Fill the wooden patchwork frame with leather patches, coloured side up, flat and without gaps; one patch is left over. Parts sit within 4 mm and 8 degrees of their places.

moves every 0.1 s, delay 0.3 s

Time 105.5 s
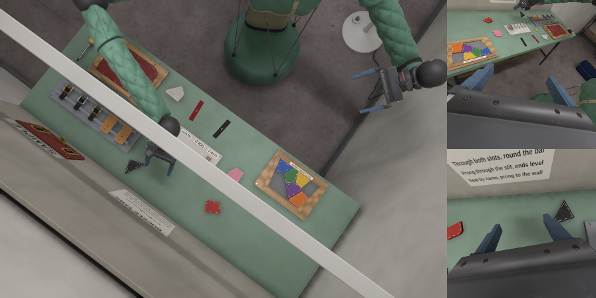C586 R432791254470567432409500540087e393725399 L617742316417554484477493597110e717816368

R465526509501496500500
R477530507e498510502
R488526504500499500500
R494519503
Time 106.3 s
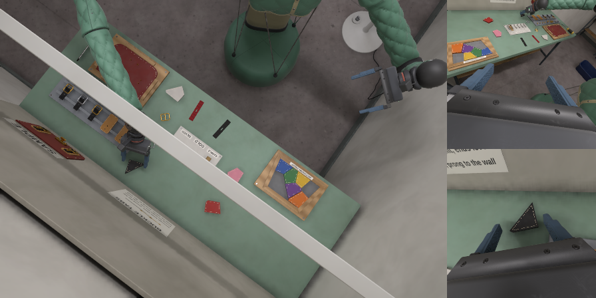C586 R407807261477567430405500531087e384734417 L617742316417554484477493597110e717816368

hold
hold
hold
R502498500
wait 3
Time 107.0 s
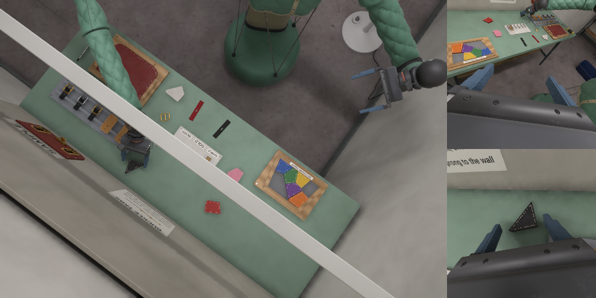C586 R406808261477567430405500531087e384734417 L617742316417554484477493597110e717816368

R500505499500500500497
R499511497500500500494
R500510497
hold
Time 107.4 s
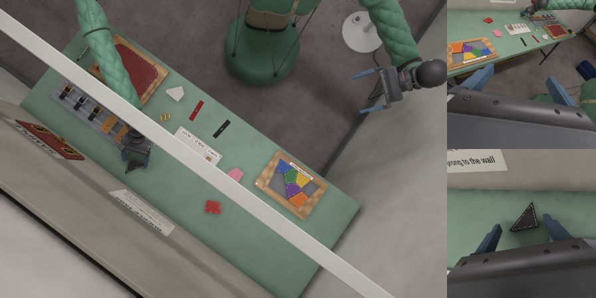C586 R407808261477567430405500531087e384734416 L617742316417554484477493597110e717816368

R501499501
R501498502499500500495
hold
hold
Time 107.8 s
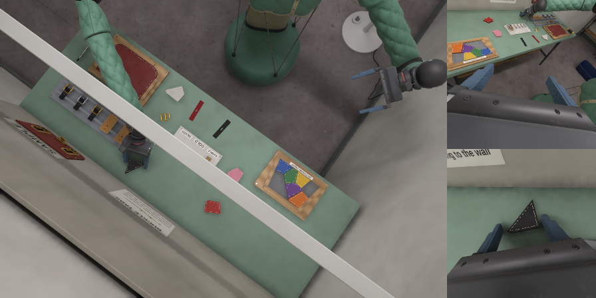C586 R406812260477567430405500531081e385736415 L617742316417554484477493597110e717816368

hold
R501498501500500500495
R501498501
R500498501500500501491
hold
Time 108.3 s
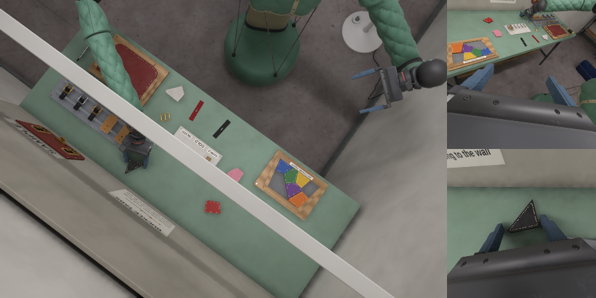C586 R406812260477567429405501531076e384736415 L617742316417554484477493597110e717816368

R501498501
hold
R501498501500500500492
hold
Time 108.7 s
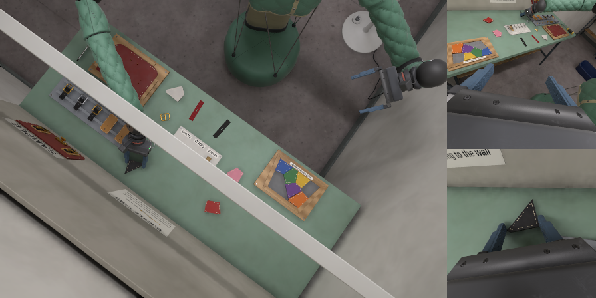C586 R406812260477567429405500531067e384736415 L617742316417554484477493597110e717816368

hold
R501489500
R501479500500501500500e503492494
R504467500e503488495
R510459500500502500500e504487493
R523461497500504500500e508485484
R537468494500507500500
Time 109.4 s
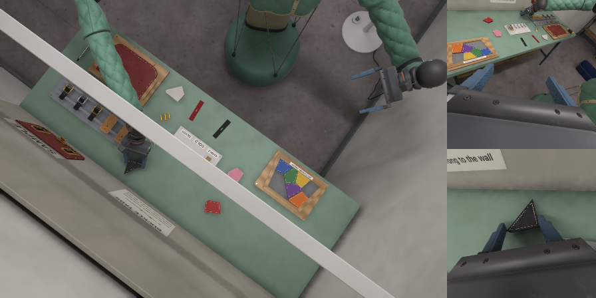C586 R406808260477567429405500531067e384735415 L616742316417554484477493597110e717816368

R547480491500509500500
R551491491500510500500e521492457
R552497491500510500500e524491455
R552497491500510500500e527492453
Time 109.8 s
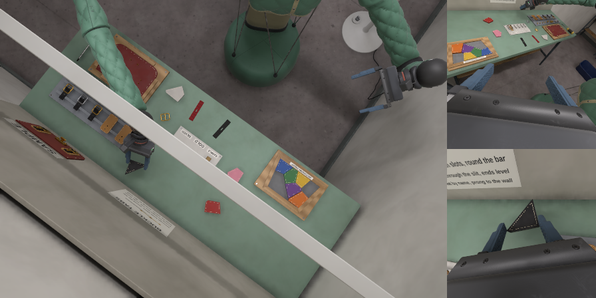C586 R413795259474567430406500535067e386729412 L617742317417554484477493597110e717816369

R553498491500510501500e530495451
R553498491500510501500e533494451
R552498491500510500500e535495452
R553498491500510500500e538497452
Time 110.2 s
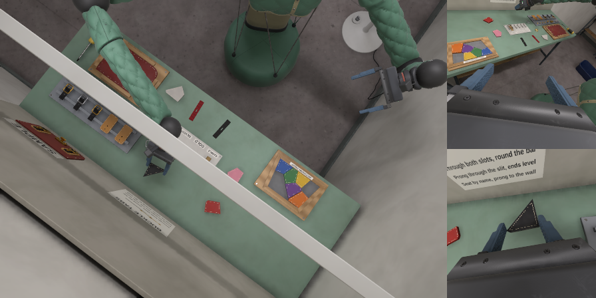C586 R436792254463567436413501550067e395725396 L617742316417554485477493597110e717816368

R552498491500510500500e541499452
R553499491500510500500e544499453
R552498491500510500500e545502455
R552498492500510500500e547503457
